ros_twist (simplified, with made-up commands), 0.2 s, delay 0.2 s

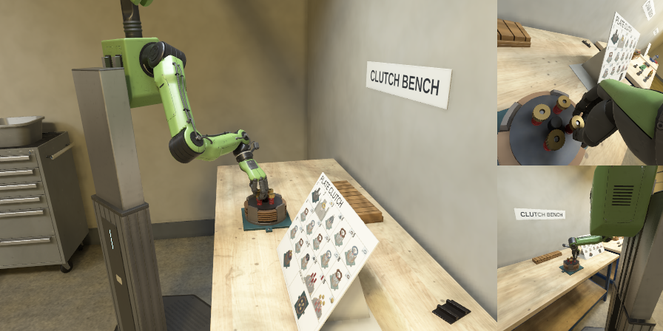R 240 -419 112, 1 1 -100, -22 -97 -1, 16, tips 11 31 124, 25 63 125, 6 61 125, -10 43 56. Base. Camera -658 -1279 646, 67 67 -32, 70 -71 -5

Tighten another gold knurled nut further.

twist: {linear: {x: 0.000, y: 0.000, z: 0.000}, angular: {x: 0.00, y: 0.00, z: 0.00}}
gripper: {position: 0.027}
thumb: {thumb_x: 0.005, thumb_y: -0.018, thumb_z: 0.001}
index: {index_x: -0.002, index_y: 0.015, index_z: 0.000}
middle: {middle_x: -0.001, middle_y: 0.020, middle_z: 0.001}
ring: {ring_x: 0.000, ring_y: -0.003, ring_z: 0.010}
cmd_vel: {linear: {x: 0.000, y: 0.000}, angular: {z: 0.00}}
